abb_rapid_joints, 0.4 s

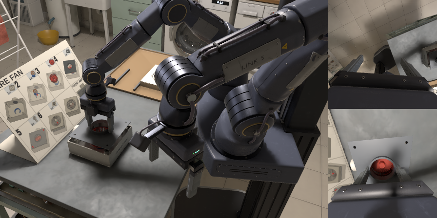R joints -44 70 -31 73 15 51 126, 520 47 94, -1 0 -100, -96 30 1, 75. L joints 13 -14 -18 113 -23 70 19, 250 424 321, 0 0 -100, 70 -71 0, 110. Torso joints 583. Base. Camera 249 834 805, 4 -79 -61, -100 -8 4
T_ROB_R: MoveAbsJ [-43.6,70.5,-30.8,73.3,15.3,51.2,126.0], vmax, fine, tool0;
T_ROB_R: g_MoveTo 75.0;
T_ROB_L: MoveAbsJ [12.8,-13.9,-18.3,113.1,-22.7,70.5,19.2], vmax, fine, tool0;
T_ROB_L: g_MoveTo 110.0;
Set_torso [582.6];
Set_base [0.0,0.0,0.0];

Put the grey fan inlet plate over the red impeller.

T_ROB_R: MoveAbsJ [-43.6,71.6,-30.6,72.9,15.5,50.1,126.3], vmax, fine, tool0;
T_ROB_R: g_MoveTo 65.2;
Set_base [0.2,0.1,0.0];
